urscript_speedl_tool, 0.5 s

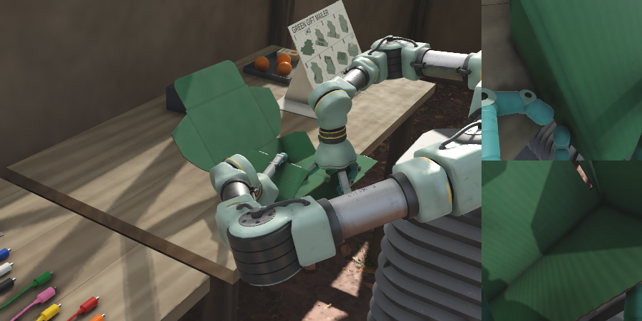R 263 741 1207, 19 98 -7, 92 -20 -33, 85, tips 0 -114 126, 17 10 108, -17 10 108. L 95 717 1121, 34 66 67, 29 -75 59, 83, tips 0 110 126, 16 -9 108, -16 -10 108. Base. Camera 1539, 2 48 88, 100 -5 0

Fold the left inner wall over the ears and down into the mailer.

speedl(in_tool([-0.008, 0.060, -0.135, 0.05, 0.00, 0.00]), a=5) # right
rq_move(105) # right
set_thumb([0.000, -0.002, -0.006]) # right
set_index([0.000, 0.000, 0.000]) # right
set_middle([0.000, 0.000, 0.000]) # right
speedl(in_tool([0.000, 0.004, -0.006, -0.19, 0.00, 0.00]), a=5) # left
rq_move(102) # left
set_thumb([0.000, 0.002, 0.000]) # left
set_index([0.000, 0.000, 0.000]) # left
set_middle([0.000, 0.000, 0.000]) # left
set_base([0.000, 0.000, 0.000])
